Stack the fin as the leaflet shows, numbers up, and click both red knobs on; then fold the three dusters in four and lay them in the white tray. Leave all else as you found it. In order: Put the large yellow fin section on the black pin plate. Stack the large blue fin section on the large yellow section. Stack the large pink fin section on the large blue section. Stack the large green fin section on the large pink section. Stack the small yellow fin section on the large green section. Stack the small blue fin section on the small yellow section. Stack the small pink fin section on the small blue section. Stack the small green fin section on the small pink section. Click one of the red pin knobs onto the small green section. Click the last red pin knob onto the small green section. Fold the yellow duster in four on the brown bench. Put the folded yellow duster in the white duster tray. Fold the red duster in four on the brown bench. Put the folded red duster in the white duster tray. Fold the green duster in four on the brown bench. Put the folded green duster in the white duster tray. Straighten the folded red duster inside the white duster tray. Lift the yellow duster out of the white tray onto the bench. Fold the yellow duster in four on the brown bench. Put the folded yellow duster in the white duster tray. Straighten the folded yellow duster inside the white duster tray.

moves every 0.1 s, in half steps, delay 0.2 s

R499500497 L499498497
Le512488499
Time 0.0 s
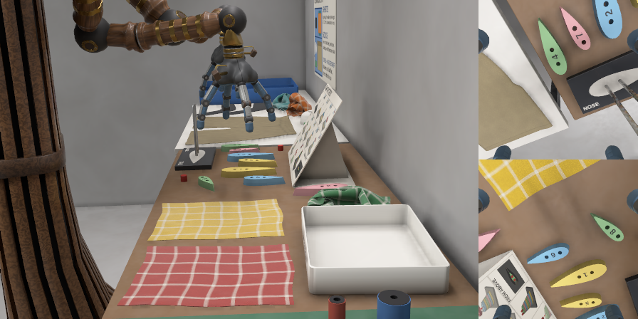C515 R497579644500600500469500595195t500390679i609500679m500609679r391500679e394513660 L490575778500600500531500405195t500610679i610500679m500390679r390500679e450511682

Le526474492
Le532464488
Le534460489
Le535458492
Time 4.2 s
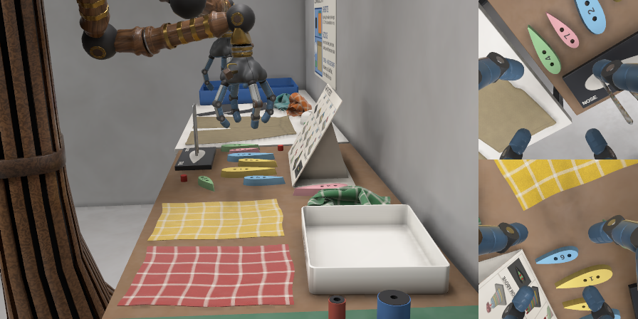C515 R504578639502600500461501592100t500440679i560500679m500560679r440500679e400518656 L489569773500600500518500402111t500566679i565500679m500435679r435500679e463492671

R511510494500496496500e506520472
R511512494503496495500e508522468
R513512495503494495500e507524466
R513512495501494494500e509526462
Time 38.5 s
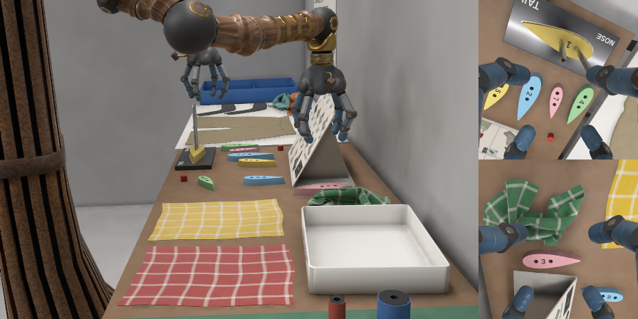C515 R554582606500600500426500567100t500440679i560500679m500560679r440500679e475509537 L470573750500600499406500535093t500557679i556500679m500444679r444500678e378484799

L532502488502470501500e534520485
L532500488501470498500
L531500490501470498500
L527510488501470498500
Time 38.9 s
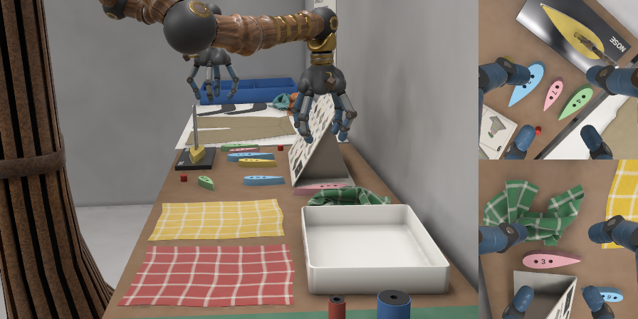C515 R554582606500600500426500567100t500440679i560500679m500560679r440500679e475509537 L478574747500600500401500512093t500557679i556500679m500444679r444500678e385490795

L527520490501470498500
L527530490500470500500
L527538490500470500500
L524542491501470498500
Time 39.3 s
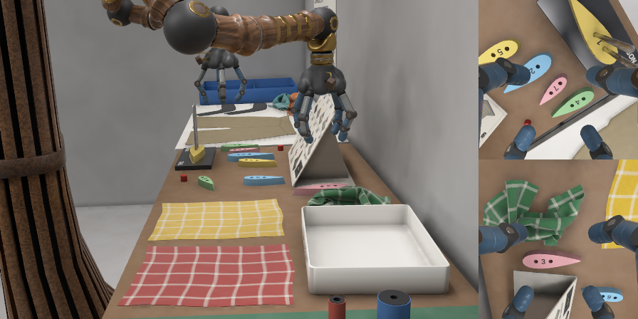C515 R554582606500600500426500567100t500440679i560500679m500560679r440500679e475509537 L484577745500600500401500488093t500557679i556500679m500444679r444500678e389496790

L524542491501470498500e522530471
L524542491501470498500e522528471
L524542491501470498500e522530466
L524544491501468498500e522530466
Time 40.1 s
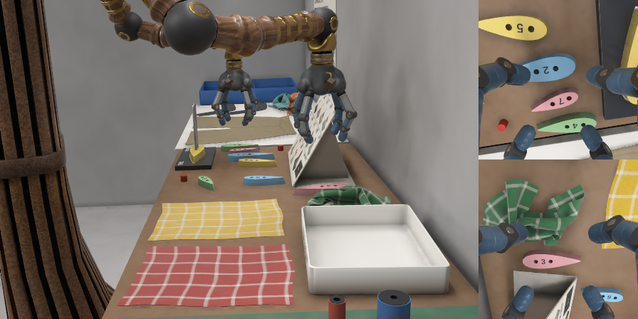C515 R554583606500600500426500567100t500440679i560500679m500560679r440500679e475509537 L496597741499600500418499443093t500557679i556500679m500444679r444500678e398510776

L509564495501488498500
L503572499501494498500e514516474
L498572499e515512478
L496566498e513512477
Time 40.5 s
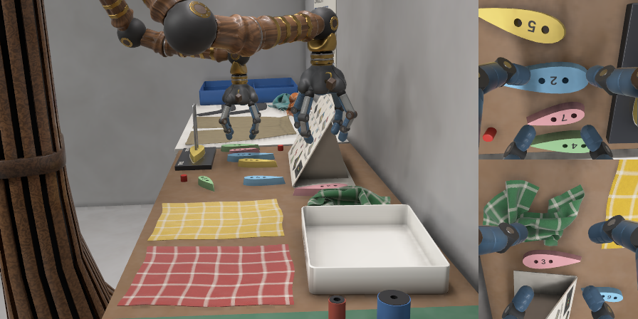C515 R554583606500600500426500567100t500440679i560500679m500560679r440500679e475509537 L500611740499600499426499432093t500557679i556500679m500444679r444500678e402516768

L498556499e513512477
L497544501e513508482
L497534501
L497522501
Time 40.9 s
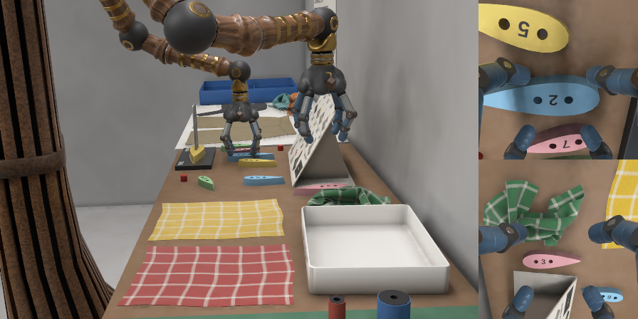C515 R554583606500600500426500567100t500440679i560500679m500560679r440500679e475509537 L500625740499600500427499432093t500557679i556500679m500444679r444500678e404518763

L497512501501500498500
L498506499
hold
hold
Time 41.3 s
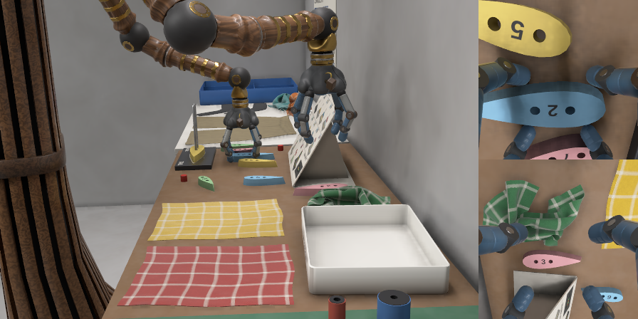C515 R554583606500600500426500567100t500440679i560500679m500560679r440500679e475509537 L500630740500600500426500432093t500557679i556500679m500444679r444500678e405520761

hold
Lt500494500i494500500m500506500r505500501
Lt500489500i488500500m500511500r510500501
Lt500488500i488500500m500512500r511501500
L497498501t500488500i487500500m500512500r513501500
Lt500498499i497500499m500503499r504500499
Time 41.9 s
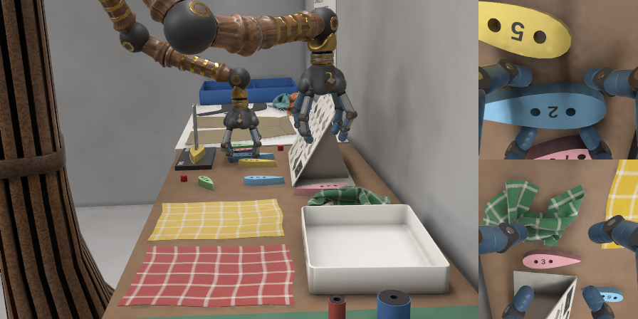C515 R554583606500600500426500567100t500440679i560500679m500560679r440500679e475509537 L500630740500600500426500432083t500551679i552500679m500448679r448499679e405520761

Lt500494498i491500497m501509497r510500497
Lt500489495i483499493m501517493r518500493
Lt500485494i478499491m501521491r522501491
Lm501520492
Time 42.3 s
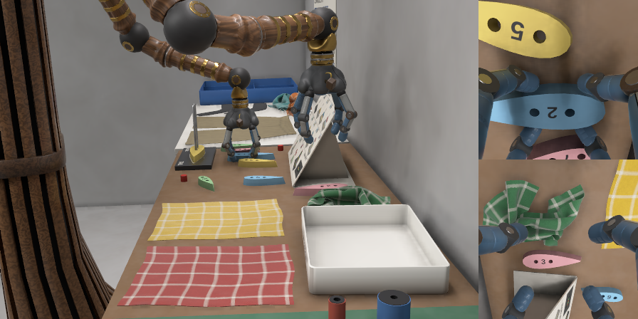C515 R554583606500600500426500567100t500440679i560500679m500560679r440500679e475509537 L500630740500600500426500432067t500543678i544501679m499456679r456500679e405520761

Li481497492r520503492
Li481496492m503518493r520504492
hold
Li481495493
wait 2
L498492499r520505492
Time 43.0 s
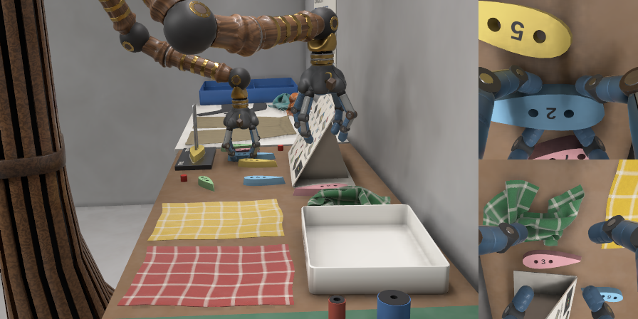C515 R554583606500600500426500567100t500440679i560500679m500560679r440500679e475509537 L500630740500600500426500432062t500541677i541502678m498459677r458498678e405520761

L498484499
L497474501
L495462502i481494493m505518494r520506492
L496450500500504500500e499486522
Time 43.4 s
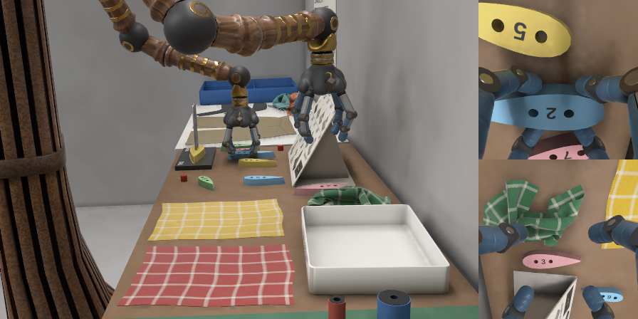C515 R554583606500600500426500567100t500440679i560500679m500560679r440500679e475509537 L500628740500600500426500432062t500541678i541502678m498459677r458498678e405520761

L497444501500508500500e502482525
L497444503500516500500e501480527
L490448502499524502500i481493493m505518493r520507492e503476528
L489450504499528502500e504474530
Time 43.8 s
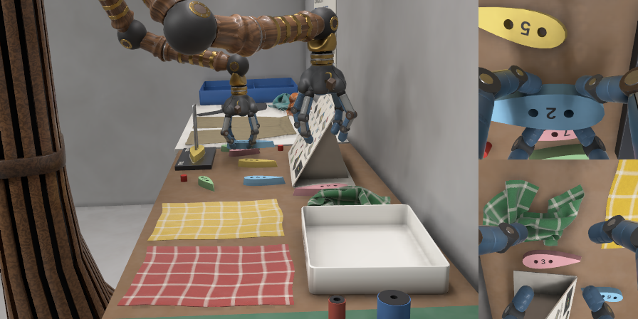C515 R554583606500600501426500567100t500440679i560500679m500560679r440500679e475509537 L500617740501600500423501436062t500541678i541502678m498459678r458499678e402517766

L490450502500532500500e505472531
L490452502500532500500
L490452502499532502500i481493492m506518493r520508492
L492452503499532502500
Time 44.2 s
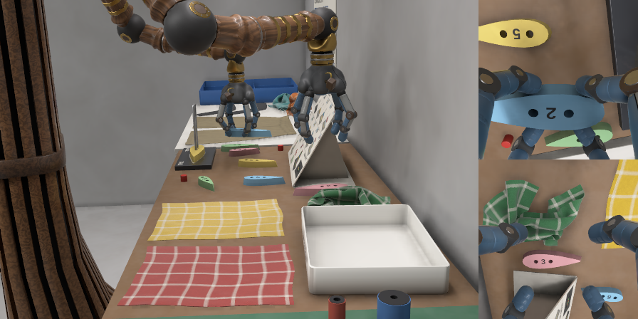C515 R554583606500600500426500567100t500440679i560500679m500560679r440500679e475509537 L498606741501600501411501455062t500541678i541501678m498459678r458499678e401512773

L490452502499530502500
L488454503500532500500
L488456503500532500500e506464529
L485456504499530502500i481492492m507518492r520509491
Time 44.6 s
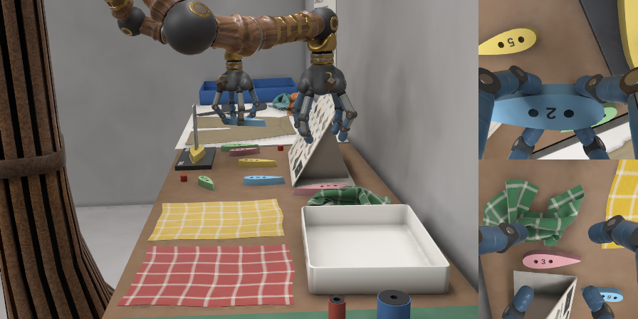C515 R554583606500600500426500567100t500440679i560500679m500560679r440500679e475509537 L496595741500600500402500478062t500541678i541501678m498459678r458499678e401506779

L482460505499532502500
L480464506500532500500
L480462506499530502500
L480462506499530502500i481491492m508517493
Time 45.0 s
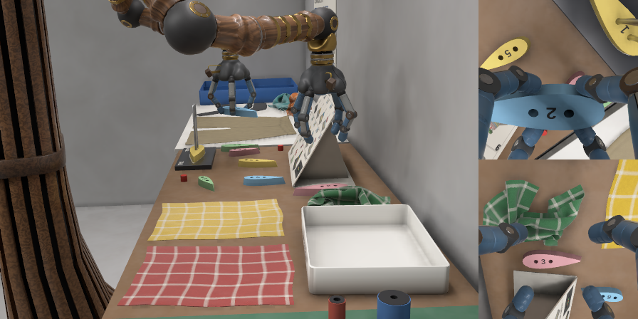C515 R554583606500600500426500567100t500440679i560500679m500560679r440500679e475509537 L493586742501600500400501504062t500541678i541501678m498459677r458499678e400498786

L480464504500532500500
L480464504500532500500
L478462505499532502500e500460524
L470466508499530502500m509518493r520510491e493460525
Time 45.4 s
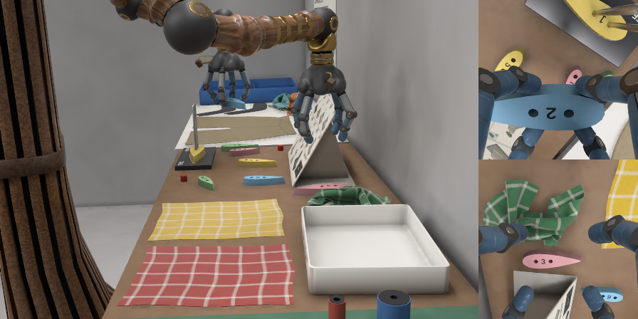C515 R554583606500600500426500567100t500440679i560500679m500560679r440500679e475509537 L489578744501600500404501528062t500541678i541501678m498459677r458499678e397491792

L459474512499528502500
L443482518500528500500
L429488520500526500500
L419494522499524502500
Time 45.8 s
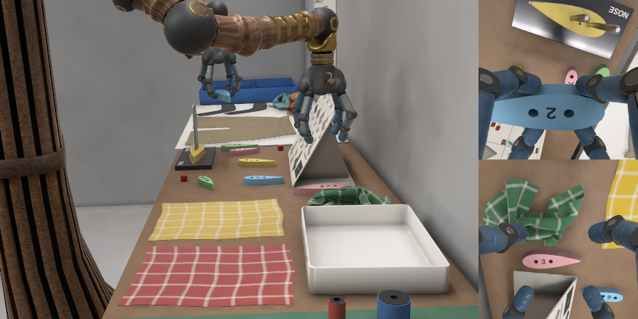C515 R554583606500600500426500567100t500440679i560500679m500560679r440500679e475509537 L481572746500600500413500550062t500541678i541501678m498459677r458499678e394483797

L418496524499524502500
L431502521499520502500
L444506516499516502500i481490492m510517493r520511491
L463512509500512500500
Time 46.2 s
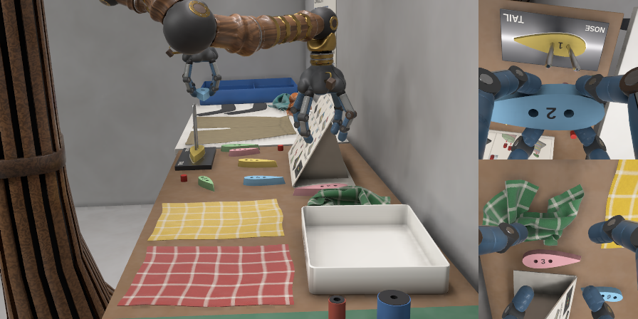C515 R554582606500600500426500567100t500440679i560500679m500560679r440500679e475509537 L464570751501600500424500565062t500541678i541501678m498459677r458500678e378477802

L475516506500506500500
L488514501499502502500
L496512500
hold
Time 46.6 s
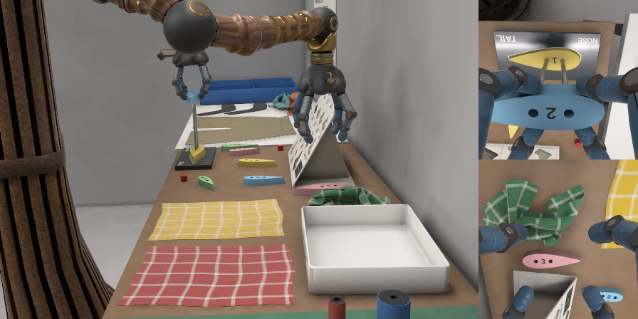C515 R554583606500600500426500567100t500440679i560500679m500560679r440500679e475509537 L457574754501600500430501571062t500541678i541501678m498459677r458500678e369474803

hold
L498498499
Lm511517493r520512491
hold
L499500497
L499504497500502500500
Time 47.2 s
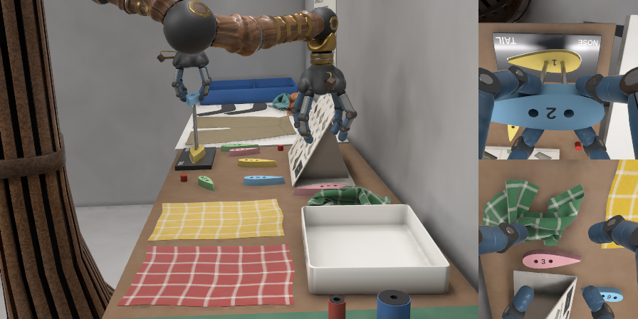C515 R554582606500600500426500567100t500440679i560500679m500560679r440500679e475509537 L457575754500600500430500571063t500541678i541501678m498459677r458500678e369475803

L499506497
L501508498501502498500
L501508498i480489491m512517493
L498508499
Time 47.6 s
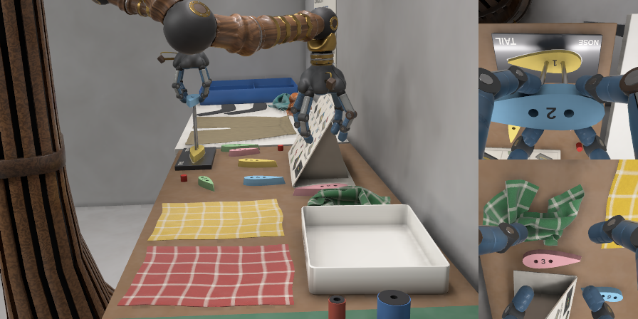C515 R554583606500600500426500567100t500440679i560500679m500560679r440500679e475509537 L457576754500600500430500572063t500541678i541501678m498459677r458500678e370475803

L496510498
L497510497
L499510497
L498510499
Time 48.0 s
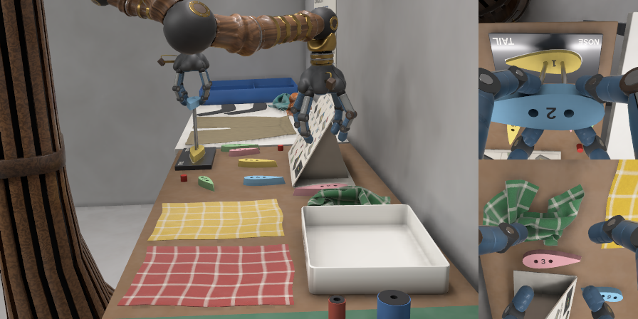C515 R554582606500600500426500567100t500440679i560500679m500560679r440500679e475509537 L457579754500600500431500572063t500541678i541501678m498459677r458500678e370476803

L498510499
L498508499
L498508499e511500501
L498508499
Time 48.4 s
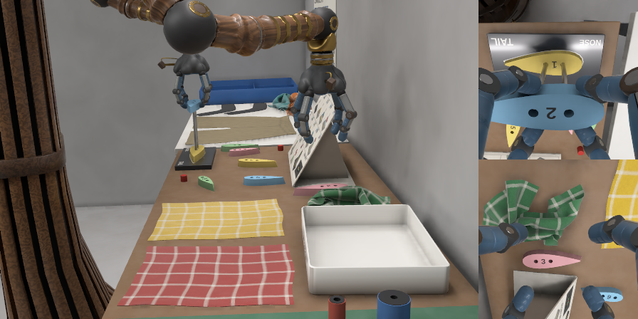C515 R554583606500600500426500567100t500440679i560500679m500560679r440500679e475509537 L457581754500600500431500572063t500541678i541501678m498459677r458500678e370478802

L498510499
L498510499
L498510499
L498510499
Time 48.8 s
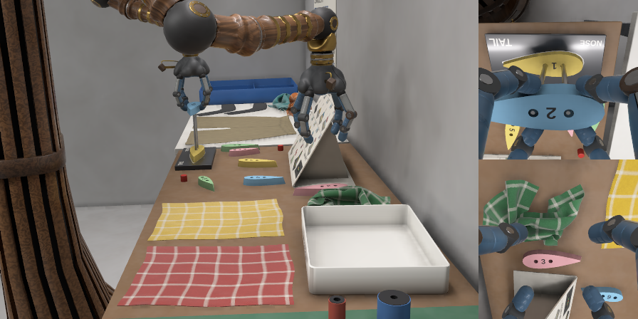C515 R554583606500600500426500567100t500440679i560500679m500560679r440500679e475509537 L457584754500600500431500572063t500541678i541501678m498459677r458500678e371478802

L496510498i480488491m513517493
L496508498
L498508499
L498510499
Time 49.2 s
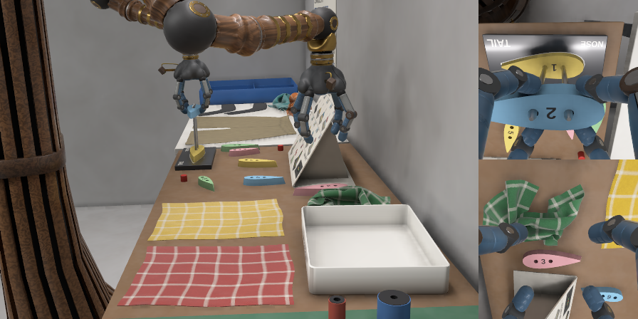C515 R554583606500600500426500567100t500440679i560500679m500560679r440500679e475509537 L457586754500600500431500572063t500541678i541501678m499459677r458500678e371479801

L499510497
L499510497
L498510499
L498508499
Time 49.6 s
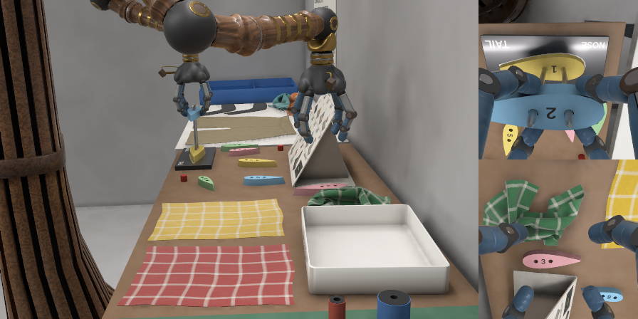C515 R554583606500600500426500567100t500440679i560500679m500560679r440500679e475509537 L457589753500600500431500572063t500541678i541501678m499459677r458500678e371481801

L498508499
L498510499
L498510499
L498508499
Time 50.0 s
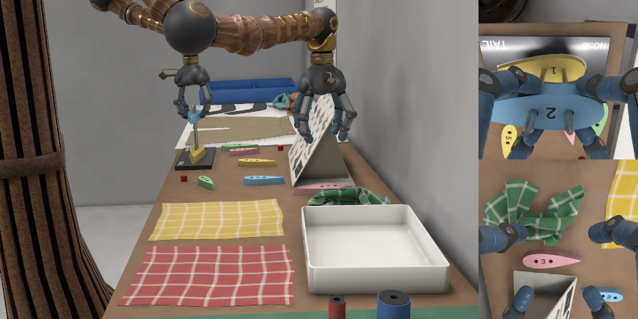C515 R554582606500600500426500567100t500440679i560500679m500560679r440500679e475509537 L457591754500600500431500572063t500541678i541501678m499459677r458500678e371482800

L498508499
L498510499
L498510499
L498510499
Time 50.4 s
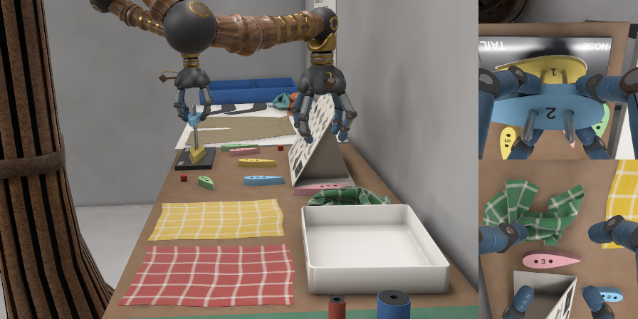C515 R554583606500600500426500567100t500440679i560500679m500560679r440500679e475509537 L457594754500600500431500572063t500541678i541501678m499459677r458500678e372483799

L498510499
L498510499
L498508499
L498508499
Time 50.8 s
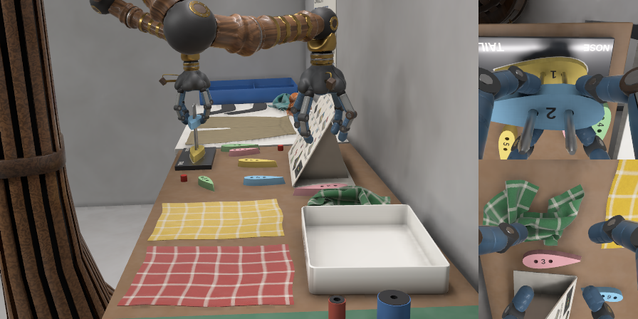C515 R554583606500600500426500567100t500440679i560500679m500560679r440500679e475509537 L457596754500600500431500572063t500541678i541501678m499459677r458500678e372484799

L498510499
L498510499
L498510499
L498510499
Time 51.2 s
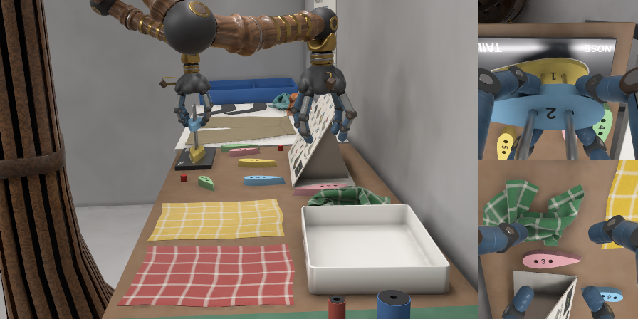C515 R554583606500600500426500567100t500440679i560500679m500560679r440500679e475509537 L457599754500600500431500572063t500541678i541501678m499459677r458500678e372486798

L496510498
L496508498
L498508499
L499510497
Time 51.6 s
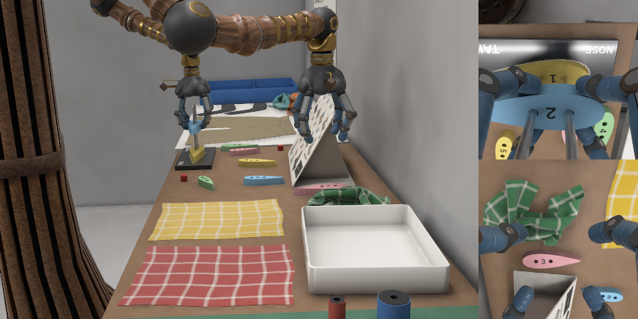C515 R554583606500600500426500567100t500440679i560500679m500560679r440500679e475509537 L457601754500600500431500572063t500541678i541501678m499459677r458500678e372487797

L499510497
L498510499
L497508501
L498508499
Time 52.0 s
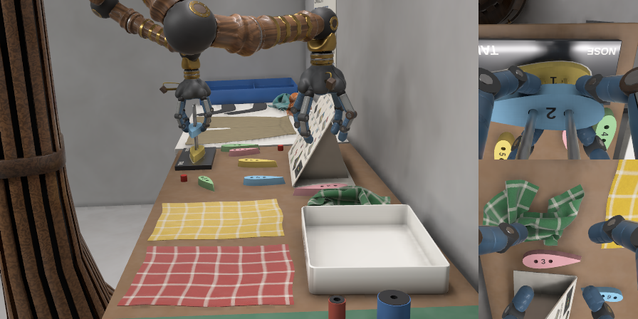C515 R554583606500600500426500567100t500440679i560500679m500560679r440500679e475509537 L457604753500600500431500572063t500541678i541501678m499459677r458500678e373488797

L498508499
L498510499
L498510499
L498506499
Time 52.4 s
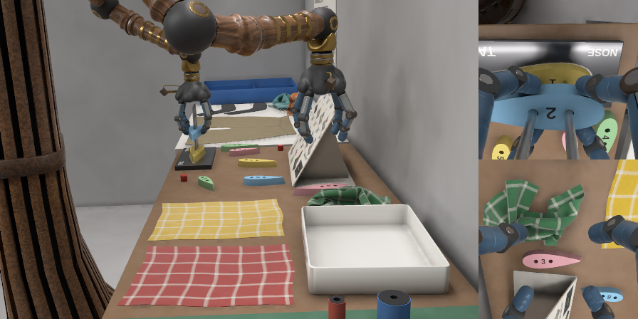C515 R554582606500600500426500567100t500440679i560500679m500560679r440500679e475509537 L457606754500600500431500572063t500541678i541501678m499459677r458500678e373489796

L498504499i480487491
hold
hold
Lt499488496
